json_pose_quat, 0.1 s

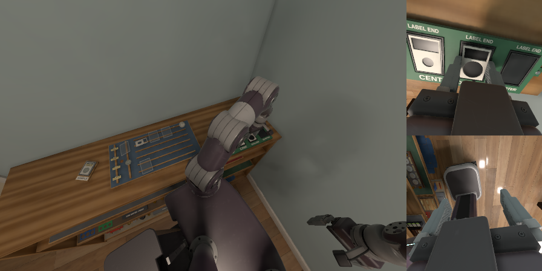R 304 -174 192, 0 0 -100, 0 -100 0, 94. L 482 311 28, 0 0 -100, 99 -14 0, 47. Base. Head 59 56. Camera -21 61 741, 29 47 -83, 85 -52 0
{"right": {"position": [0.304, -0.174, 0.192], "rotation": [0.000, 1.000, 0.000, -0.001], "gripper": 0.094}, "left": {"position": [0.482, 0.311, 0.028], "rotation": [0.002, 0.754, 0.657, 0.000], "gripper": 0.047}, "base": [0.000, 0.000, 0.000], "head": [1.024, 0.983]}

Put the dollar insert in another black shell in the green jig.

{"right": {"rotation": [0.001, 1.000, 0.000, 0.000]}, "left": {"position": [0.483, 0.311, 0.028], "gripper": 0.062}, "head": [1.023, 0.983]}
